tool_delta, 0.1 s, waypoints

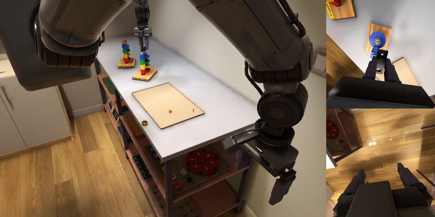R 201 427 328, 0 100 0, 43 0 -90, 94. L -131 479 1374, 1 100 -1, 96 -1 -28, 25. Base. Camera 686, -2 57 82, 100 3 0

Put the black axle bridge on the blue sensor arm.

R500500500 L522481510501501506476 B500500500
